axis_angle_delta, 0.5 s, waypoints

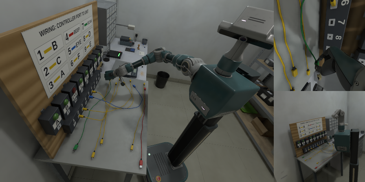R 457 -629 844, -9 -72 -69, 99 2 -15, 4, tips 15 34 124, 17 60 126, 6 45 63, -10 42 57, -22 42 52. Base. Camera 611 337 1562, -32 -69 -65, -94 30 15

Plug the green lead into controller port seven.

position: 0.6 3.5 1.5; rotation: 0.27 0.39 0.88 21.7; gripper: 0.0; thumb: 0.2 1.4 -0.5; index: 0.2 -1.4 -0.5; middle: 0.0 0.0 0.1; ring: 0.0 0.0 0.0; little: 0.0 0.0 0.0
base: 0.0 0.0 0.0
